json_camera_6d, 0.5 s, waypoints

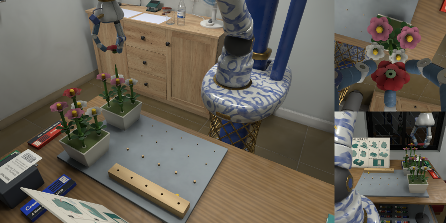R -181 -221 827, 1 80 61, -70 -43 57, 46, tips 0 -30 147, 27 16 146, -27 16 147. Base. Camera 1426, -1 -80 -60
{"arm": {"position": [-0.181, -0.221, 0.827], "rotation": [-0.718, 0.427, -0.550, -0.696, -0.430, 0.575], "gripper": 0.046, "thumb": [0.000, -0.030, 0.147], "index": [0.027, 0.016, 0.146], "middle": [-0.027, 0.016, 0.147]}, "base": [0.000, 0.000, 0.000]}

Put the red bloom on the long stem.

{"arm": {"position": [-0.184, -0.186, 0.841], "rotation": [-0.717, 0.426, -0.551, -0.697, -0.430, 0.574], "gripper": 0.043, "thumb": [0.000, -0.029, 0.146], "index": [0.025, 0.016, 0.146], "middle": [-0.025, 0.015, 0.146]}, "base": [0.000, 0.000, 0.000]}
